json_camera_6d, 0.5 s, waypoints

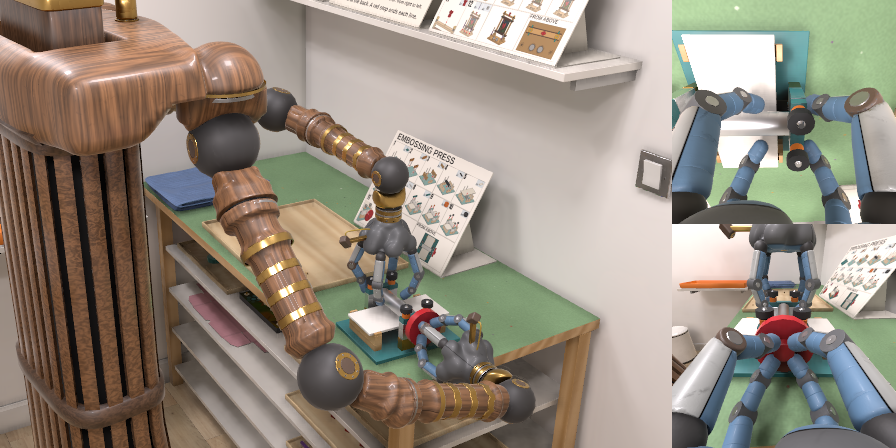R 202 232 1856, -47 -36 81, 62 52 59, 20, tips 0 -19 178, 19 0 178, 0 21 178, -21 0 178. L 114 151 2001, -1 91 41, -95 -14 27, 71, tips 0 46 179, 45 0 179, 0 -45 179, -46 1 179. Base. Camera 1030, 1 -92 -40
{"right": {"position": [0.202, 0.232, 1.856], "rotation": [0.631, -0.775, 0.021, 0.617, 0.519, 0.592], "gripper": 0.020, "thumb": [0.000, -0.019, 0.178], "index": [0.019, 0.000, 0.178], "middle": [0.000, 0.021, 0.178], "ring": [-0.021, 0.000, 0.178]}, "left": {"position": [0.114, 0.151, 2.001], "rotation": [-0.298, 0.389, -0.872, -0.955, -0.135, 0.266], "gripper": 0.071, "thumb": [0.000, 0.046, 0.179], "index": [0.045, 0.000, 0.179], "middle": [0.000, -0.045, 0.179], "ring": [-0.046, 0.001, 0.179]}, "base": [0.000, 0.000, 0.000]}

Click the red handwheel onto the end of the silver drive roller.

{"right": {"position": [0.205, 0.234, 1.852], "rotation": [0.632, -0.775, 0.023, 0.615, 0.519, 0.593], "gripper": 0.006, "thumb": [-0.002, -0.008, 0.172], "index": [0.002, 0.000, 0.169], "middle": [-0.001, 0.003, 0.169], "ring": [-0.003, 0.000, 0.169]}, "left": {"position": [0.113, 0.150, 2.003], "rotation": [-0.289, 0.384, -0.877, -0.957, -0.125, 0.261], "gripper": 0.065, "thumb": [0.000, 0.041, 0.177], "index": [0.045, 0.001, 0.179], "middle": [0.000, -0.045, 0.179], "ring": [-0.042, -0.005, 0.178]}, "base": [0.000, 0.001, 0.002]}
